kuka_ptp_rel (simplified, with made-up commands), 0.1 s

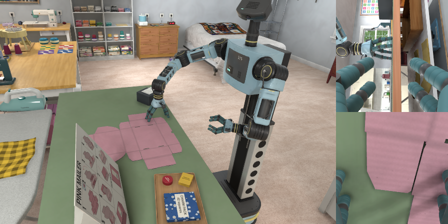R joints 62 40 -86 84 70 -74 37, 496 -198 872, 1 0 -100, 99 17 1, 112, tips 19 -67 131, 19 71 129, -19 71 129, -19 -67 131. L joints 17 17 -124 86 93 86 -62, 186 -54 861, 82 -58 0, 0 0 -100, 44, tips 19 30 132, 19 -30 132, -19 -30 132, -19 30 132. Torso joints 799. Base. Camera 874 1073 1655, -29 -82 -49, -95 31 4

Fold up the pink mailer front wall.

R: PTP_REL {A1 -0.05, A2 1.05, A3 -0.12, A4 0.62, A5 0.17, A6 0.42, A7 -3.41}
R: GRIP(106.3)
R: SET_index({index_x 0.0, index_y -1.3, index_z 0.1})
L: GRIP(28.0)
L: SET_thumb({thumb_x 0.0, thumb_y -7.4, thumb_z -1.0})
L: SET_index({index_x 0.0, index_y 9.8, index_z -2.0})
L: SET_middle({middle_x 0.0, middle_y 9.8, middle_z -2.0})
L: SET_ring({ring_x 0.0, ring_y -9.8, ring_z -2.0})
